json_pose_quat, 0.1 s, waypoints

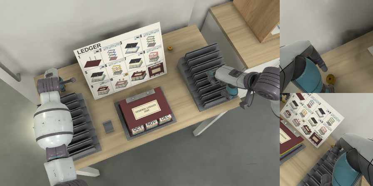R 690 -304 260, 0 0 -100, 96 27 -1, 22, tips 24 28 133, 25 88 135, 9 54 92. L 1069 348 37, 0 0 -100, -99 -17 0, 23, tips 22 -28 153, 23 -88 154, 8 -55 93. Base. Camera 464 124 1114, 35 -13 -93, -36 -93 -1
{"right": {"position": [0.690, -0.304, 0.260], "rotation": [0.001, -0.604, -0.797, 0.003], "gripper": 0.022, "thumb": [0.024, 0.028, 0.133], "index": [0.025, 0.088, 0.135], "middle": [0.009, 0.054, 0.092]}, "left": {"position": [1.069, 0.348, 0.037], "rotation": [0.001, 0.765, -0.644, 0.002], "gripper": 0.023, "thumb": [0.022, -0.028, 0.153], "index": [0.023, -0.088, 0.154], "middle": [0.008, -0.055, 0.093]}, "base": [0.000, 0.000, 0.000]}

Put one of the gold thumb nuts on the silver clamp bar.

{"right": {"position": [0.690, -0.305, 0.261], "rotation": [0.001, -0.608, -0.794, 0.003], "gripper": 0.023, "index": [0.025, 0.088, 0.136], "middle": [0.009, 0.055, 0.092]}, "left": {"position": [1.069, 0.348, 0.027], "rotation": [-0.003, 0.765, -0.644, 0.001], "gripper": 0.024, "index": [0.022, -0.087, 0.155]}}
